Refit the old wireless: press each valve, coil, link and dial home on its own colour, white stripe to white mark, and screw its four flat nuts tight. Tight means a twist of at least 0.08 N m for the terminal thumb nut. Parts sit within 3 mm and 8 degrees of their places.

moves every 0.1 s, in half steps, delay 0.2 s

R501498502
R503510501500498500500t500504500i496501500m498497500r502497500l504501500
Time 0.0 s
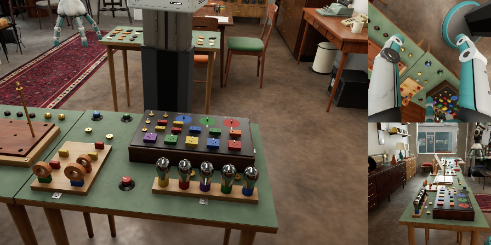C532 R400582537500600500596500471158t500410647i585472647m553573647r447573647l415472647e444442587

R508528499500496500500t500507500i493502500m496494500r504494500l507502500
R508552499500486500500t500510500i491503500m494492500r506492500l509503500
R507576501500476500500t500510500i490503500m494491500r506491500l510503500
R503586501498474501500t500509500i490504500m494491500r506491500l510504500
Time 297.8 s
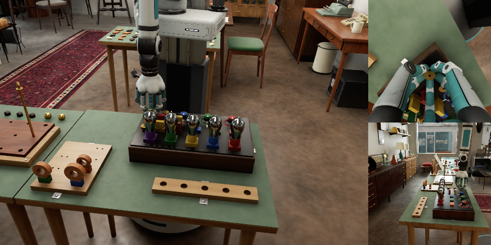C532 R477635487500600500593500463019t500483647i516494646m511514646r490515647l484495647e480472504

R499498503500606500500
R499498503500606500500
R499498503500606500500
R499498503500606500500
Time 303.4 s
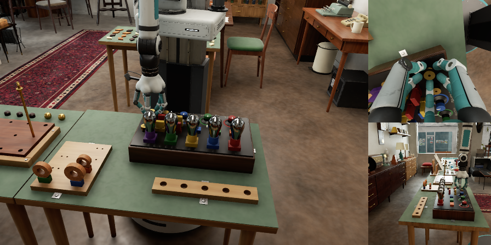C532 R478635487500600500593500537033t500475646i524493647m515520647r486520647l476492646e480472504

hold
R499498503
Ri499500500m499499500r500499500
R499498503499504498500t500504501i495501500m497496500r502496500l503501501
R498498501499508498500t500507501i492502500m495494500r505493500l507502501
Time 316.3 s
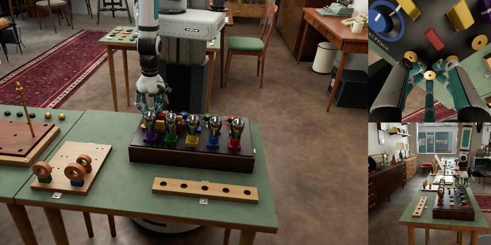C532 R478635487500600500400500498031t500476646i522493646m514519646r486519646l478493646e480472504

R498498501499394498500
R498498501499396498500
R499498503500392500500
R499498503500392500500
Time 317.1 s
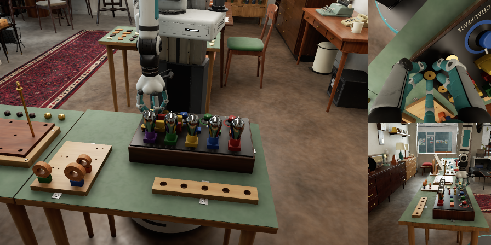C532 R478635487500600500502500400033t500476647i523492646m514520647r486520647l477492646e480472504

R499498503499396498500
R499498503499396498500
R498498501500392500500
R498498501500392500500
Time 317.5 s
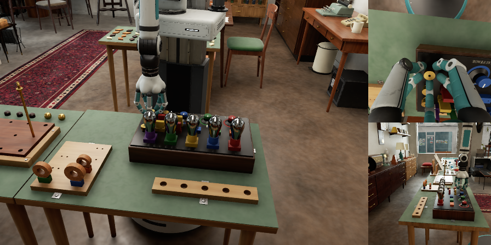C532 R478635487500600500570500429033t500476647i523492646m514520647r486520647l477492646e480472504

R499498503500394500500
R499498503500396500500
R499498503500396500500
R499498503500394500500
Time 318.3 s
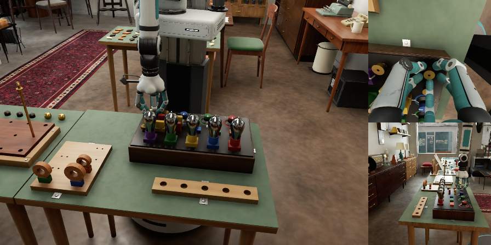C532 R478635487499600500570500572033t500476647i523492646m514520647r486520647l477492646e480472504

hold
R499498503
hold
hold
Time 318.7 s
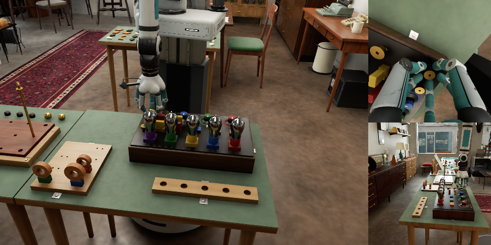C532 R478635487500600500556500583033t500476647i523492646m514520647r486520647l477492646e480472504

hold
hold
R499500503
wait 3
R499500503499504498500t500503500i498501500m498497500r502497500l503501500
R499500503499510498500t500507500i494502500m496494500r504494500l506502500
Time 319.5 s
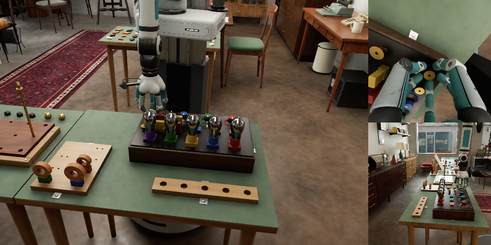C532 R478636487500600500556500583033t500476647i523492646m514520647r486520647l477492646e480472504

R499498503500526500500t500510500i491503500m494491500r506492500l509503500
R499498503500546500500t500505500i491503500m496495499r503495499l505502500
R499498503500572500500t500500499i495502500m498497499r501499499l500500499
R499500503500594500500t500505497i495502497m495494496r504494496l506502496
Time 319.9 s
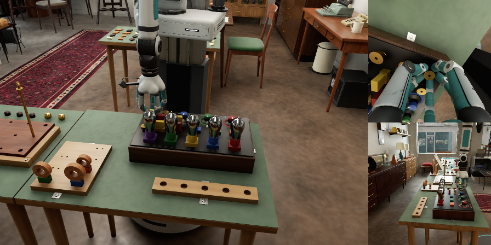C532 R478636487500600500571500570021t500481648i518494647m511515648r489515648l482494648e480472504

R499500503500604500500t500512494i487505491m490487491r510486491l516505491
R498500501500604500500t500518490i479507485m485480485r515479485l524507485
R498498501500604500500t500518490i478508485m485480484r515479484l524507485
R499498503500606500500
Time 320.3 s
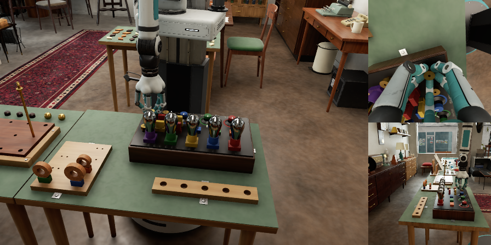C532 R478636487500600500600500504019t500483646i516494646m511514647r489515647l483495646e480473504

R499498503500606500500
R499498503500604500500m484480484
R499498503500604500500
R499498503500606500500
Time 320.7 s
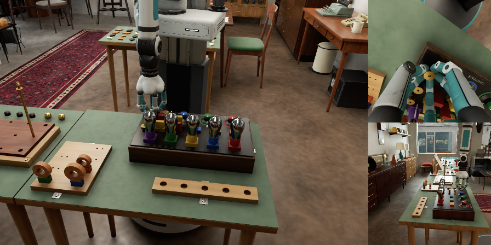C532 R478636487500600500573500432019t500483646i516494646m511514647r490514647l483495646e480473504

R499498503500606500500
R499498503500606500500
R499498503500606500500
R499498503502604499500
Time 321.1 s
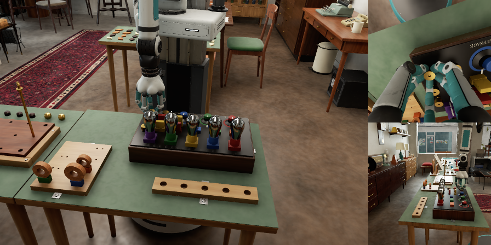C532 R478636487500600500503500400019t500483646i516495646m511514647r490514647l483495646e480473504

R499498503502604499500
R499498503500606500500
R499498503500606500500
R499498503500604500500
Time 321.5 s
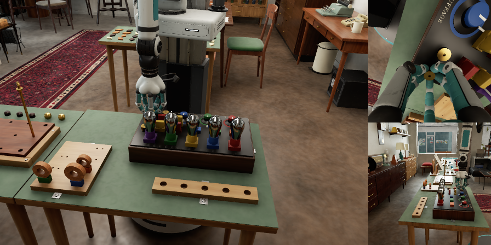C532 R478636487500600500431500427019t500483646i516495646m511514647r490514647l483495646e480473504

R499498503500604500500
R499498503500606500500
R499498503500606500500m483481484
R499498503501604502500
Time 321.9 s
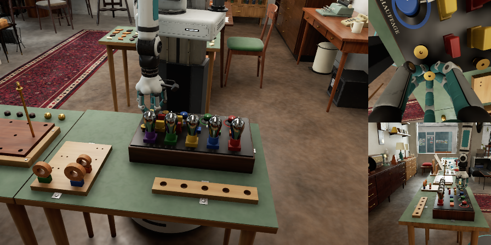C532 R478636487501600500400501497019t500483646i516494646m511514647r490514647l483495646e480473504

R499498503501602502500
R499498503500592500500i479509485l523504486
R499498503500572500500i479510485r512478485
R499496503500540500500i480512485m480483484r510477485l523500487
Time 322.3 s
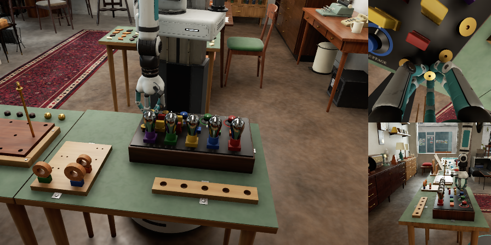C532 R478636487500600500423500564019t500483646i515492646m512513647r493516646l483498646e480473504

R499496503i480514485m478485484r507476485l524497487
Ri481515485m477486484r505475485l524495487
hold
Ri481517485m476487484r504474485l525493486
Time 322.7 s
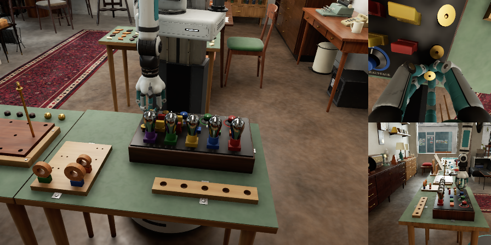C532 R478636487500600500435500576018t500483646i515491646m514511646r494516646l483499646e480473504

hold
Ri482518485r504474485l525492486
R499494503
Ri482519485m475488484r503473485l526490486
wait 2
R500496504500546500500i483518486r503471484l521506487
R501496506500582500500t501516490i485515487l512515491
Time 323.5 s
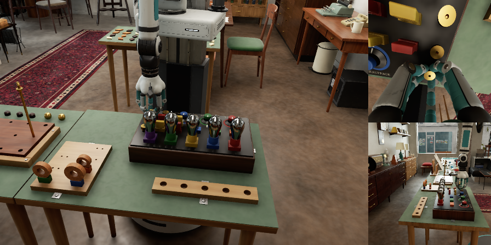C532 R477636487500600500434500575018t500483646i515494645m512512646r493517647l491485644e480473504

R502496510500562500500i488513490m479487485r504469483l514518489
Ri489509491m479489486r502468482l516517487
Rt500515491i489506492m478491486
R506496508502504499500l518515486
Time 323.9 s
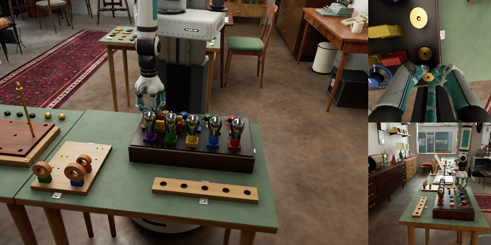C532 R477636486500600499467501594017t500485645i513500643m511510646r494519647l488486645e480473504

Ri489505493m477492486
hold
Rt500511494i492503495m484491490r504475487l515510490
Rt500504498i497501498m494498497r502492497l505504497
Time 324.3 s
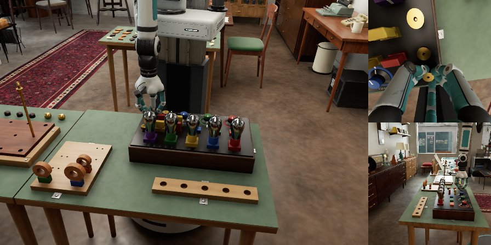C532 R477636486500600500468500595017t500485645i513500644m511510646r494519647l488486644e480473504

R507496510500504500500t500499500i501500500m500501500r499500500l500500501
Rr499500500l499500500
R504494509502500499500t500500499m499502499r497500500
R502484505t500500499i499501499m498501499r498500500l499501499
R502468505t500499499i500501499m499502499r497502500l498500500
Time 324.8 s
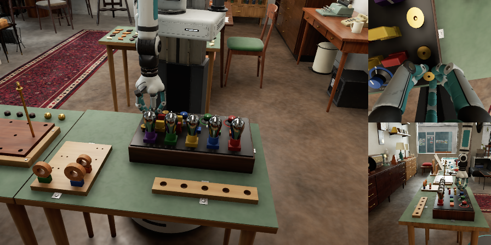C532 R477635487500600499469501595022t500482647i517499645m514511647r495520647l487484645e480472504

R502448504t500494500i504497499m502507500r494504500l493501501
R499432503t500492500i508495501m504508500r493503500l491501501
R494422496i508494502r493502500l491505502
R489420490r496500500l494505501
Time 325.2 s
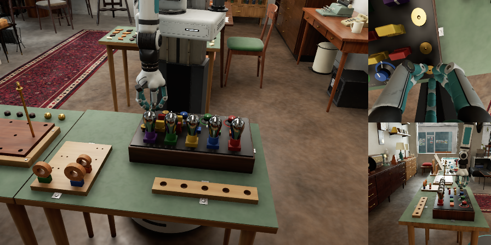C532 R478627487500600500469500595028t500478646i519498644m514516646r490522647l483485645e482464513

R482432479t500498501i503497502m500502501r497499500l496505501
R478448470i501498501
R477462468
R480474474
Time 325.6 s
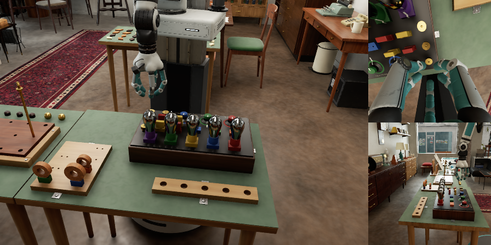C532 R475612484500600500469500595038t500473646i525493647m516521647r485522647l475491647e482456526

R487486486
hold
hold
hold
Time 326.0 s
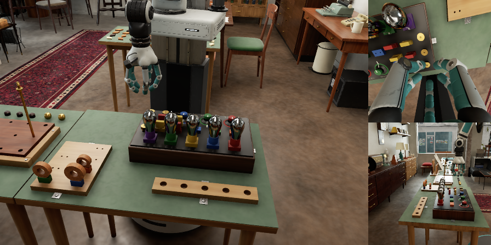C532 R472607479500600500469500595038t500473647i525492647m516521647r484522647l475492647e482455527

hold
hold
R499500503
hold
R499500503
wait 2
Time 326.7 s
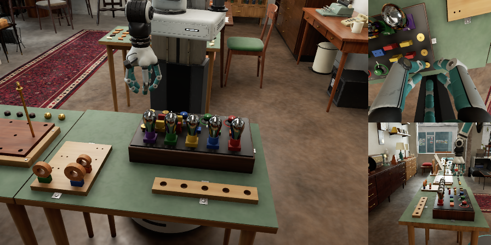C532 R472608479500600500469500595038t500473647i525492647m516521647r484522647l475492647e482455526

Ri501500500m500501500l499500500
Rt500491503i513496504m505508503r495507503l487496504
Rt500471506i533489506m517524506r483524506l458487505
Rt500452503i569477494m529539503r471540503l434479496
Rt500451498i572476482m531543497r469543497l433478486
Rt500462494i552483481m523532494r477532494l448483478
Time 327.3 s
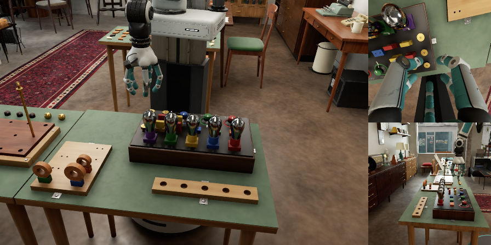C532 R472608479500600500469500595086t500447653i555482653m529541653r470541653l441481653e482455526

hold
Rt500491497i512496491l486495489
Ri508498493l493498494
Rt500506499m500500499r500500499
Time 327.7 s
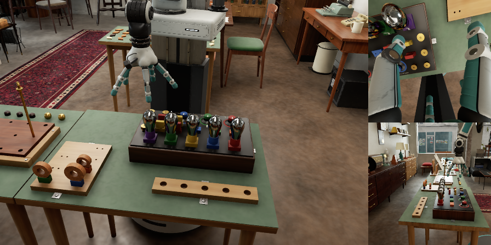C532 R472608479500600500469500595158t500410647i607465634m552572647r448572647l391465632e482455526

R494500496t500511500m498496500r503496500
R489504490500498500500t500513500m496493500r505494500
R484508483500494500500t500511500m494492500r506492500
R481510476500490500500t500507500m494491500r506492500
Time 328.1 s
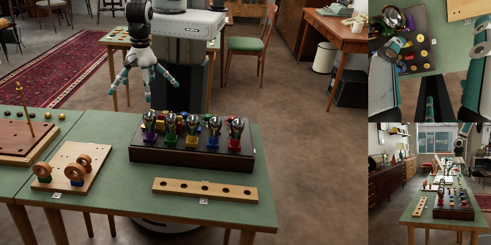C532 R471608478500600500468500595151t500420647i612464629m550569647r450569647l388464630e481456525

R476510471500482500500t500505500m494492499r506492499
R474512466498470501500t500504500m494492500r506492500
R472514462498458501500t500504500m494492500r506492500
R472514462500452500500t500505500m493491500r506491500
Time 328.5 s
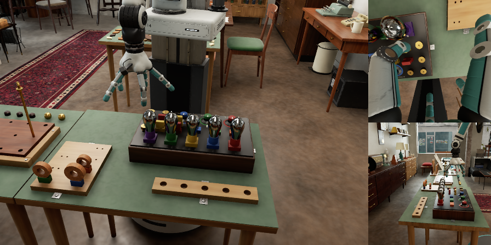C532 R466611471500600500455500589128t500428647i612464629m543558647r458559647l388464629e479460520

R473512464500448500500t500506500m493491500r506491500
R476512469498446501500t500507500m493491500r506491500
R476512471498444501500t500508500m494491500r506491500
R476510471500444500500t500508500m493491500r507491500
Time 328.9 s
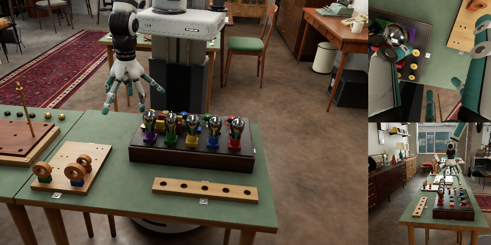C532 R461614463500600500425500566108t500434647i613464629m535548647r465549647l388464629e475464514

R476510471500446500500t500508500m493490500r507491500
R478510470500446500500t500508500m493490500r507490500
R478512470499446498500t500508500m493490500r507490500
R478510470497444499500t500510500m493490500r507490500
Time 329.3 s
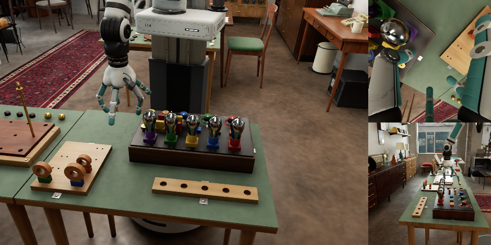C532 R456617456500600501404500529084t500444647i613464629m527538647r472539647l388464629e473469509

R477510473498444501500t500511500m493490500r507490500
R477510473500446500500t500511500m493490500r507490500
R478510470500446500500t500511500m496495500r505493500
R477512468498446501500t500511500m496495500r504495500
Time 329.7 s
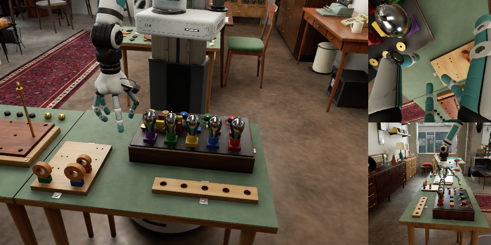C532 R451620449500600500401500488057t500456647i613464629m519526647r480527647l388464629e470474505

R478512470498444501500t500512500r503496500
R478510470500444500500m499499499r501499499
R476510471500446500500t500509496i498500502m494492496r506491496l502500502
R476512471500446500500t500501500i500499500m499499500r501499500l500500499
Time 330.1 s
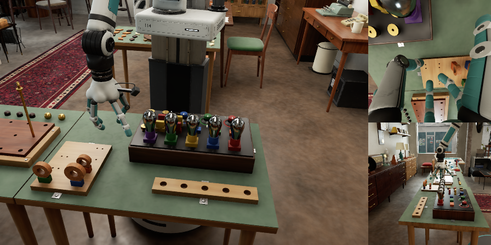C532 R447622442500600500414500449040t500470647i613464629m516522647r484522647l388464629e467479501

R479512472498446501500t500501500r500500501
R479512472498446501500t500508498i498501502m497496498r503496498l501500501
R476512469500444500500t500500501i501500500m501501500r499502500l498499498
R475514467500446500500t500501500m500500499r500500499l497499497
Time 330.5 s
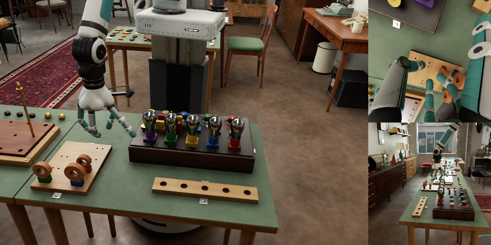C532 R442625435500600500442500419034t500474646i612463629m514520646r486519646l390464632e465485498

R474516466500450500500t500497502m503503502r497504502l497499497
R473518464498456501500
R476518465498466501500l497499497
R477518468500478500500
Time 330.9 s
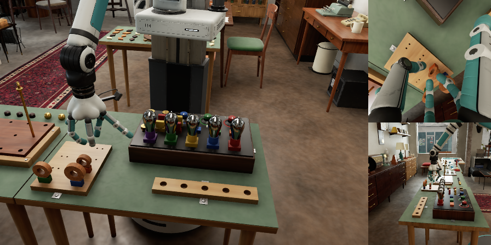C532 R436629427500600500476500403035t500474646i612464630m515520646r485521646l389464631e462493494

R481518476500486500500
R486520482
R492520492498498501500
R497520499
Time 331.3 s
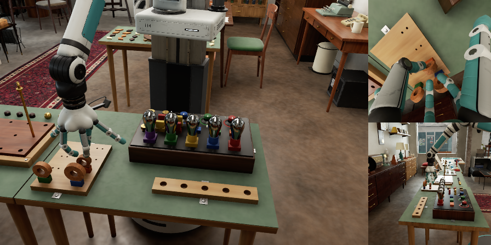C532 R432634421500600500488500401036t500474647i611464631m515521647r485521647l389464631e460501491

R498516501
R499512503
R499506503
hold
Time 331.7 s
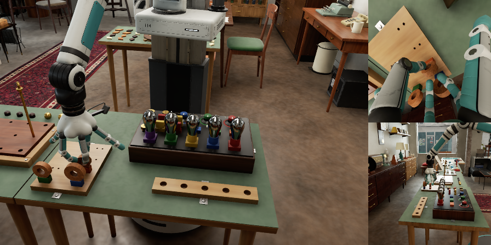C532 R432638421500600500488500401036t500474647i611464631m515521647r485521647l389464631e459504489

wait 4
R501496502
hold
hold
hold
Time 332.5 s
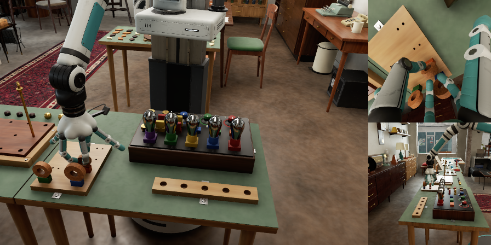C532 R432638421500600500488500401036t500474647i611464631m515521647r485521647l389464631e459504489

Rt500504500m497497500r502497500l498500498
R498498501500502500500t500505500m496496500r503495500
Rt500505500m496496500
R501498502500498500500t500505500m496495500r504495500l498499498
Rt500505500m497495500r504495500
Rt500505500m497495500r504495500
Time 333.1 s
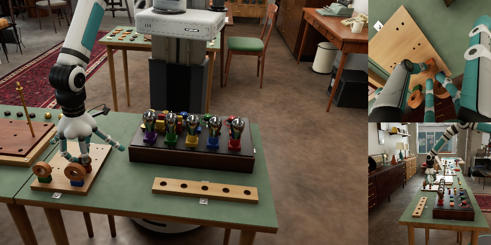C532 R432638420500600500488500401026t500479647i611464631m512517647r487517647l390464632e459505489

R499498503t500505500m496495499r504495499
Rm496495499r504495499
Rt500507496i501500499m496494496r504494496l499500499
R499496503t500521486i499501501m489484488r511484488l502501501
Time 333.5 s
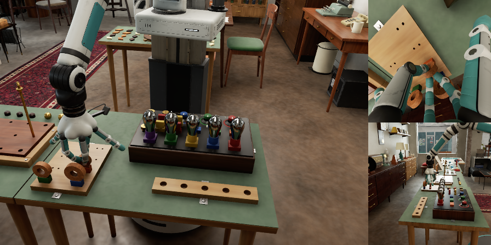C532 R432638420500600500489500401016t500484647i611464631m509513648r491513648l389464630e459505489

R499482503t500532474i496502504m483476478r517476478l505502504
R499460503t500532474i494502505m483476478r517476478l506502505
R499434503t500533473i493502505m483474477r517474477l505502504
R501412502t500532473i494502505m484474477r516474477l503501502
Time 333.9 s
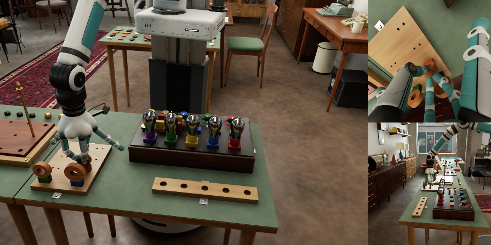C532 R432635420500600500489500401011t500486646i608465634m507511646r493511646l394466636e460502490

R501394502i494502504l502500501
R502386504i494502504m484473477r516473477
R506388504
R517400508i496501503m485473476l497499498
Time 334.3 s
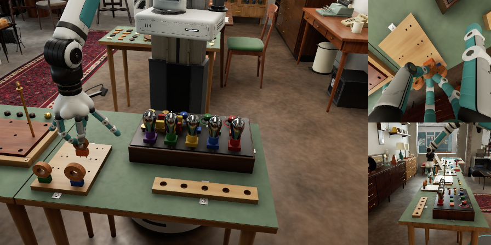C532 R432616421500600500489500401011t500486645i601467639m506512646r493512646l403468642e462488497

R539416514i496501502r515473476
R562432521
R586450528i501500499
R601464532i499500500
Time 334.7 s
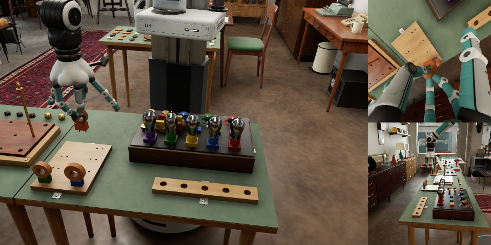C532 R438596422500600500489500401011t500486645i595469643m506511646r493511646l403468642e469475504

R609478535i497501501m486473477r515473477
R612488536
R612496536i496501502m486472477r514472477
R612498536
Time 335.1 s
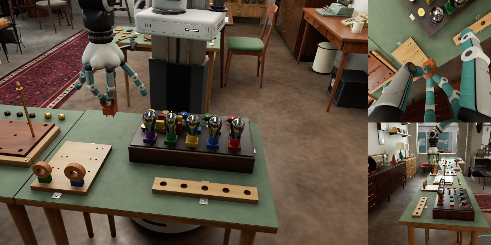C532 R461589429499600500489500401011t500486645i593470643m507511646r493511646l402468641e480466511

R612498536
R612496536
R612496536
R610498537
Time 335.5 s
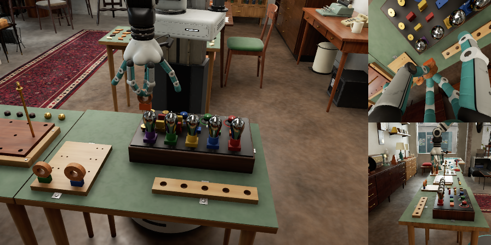C532 R485589436499600500488500401011t500486645i590471645m507511646r493511646l402468641e490461516

R609498535
R611498534
R612496536
R611500539i499501500m487472477r513472477
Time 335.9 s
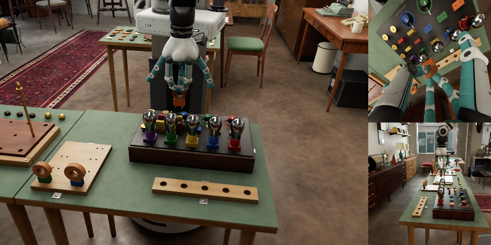C532 R510589443499600500488500401011t500486645i590471645m507511646r493511646l402468641e499459520

R610506537
R609514535
R599526531
R585536529
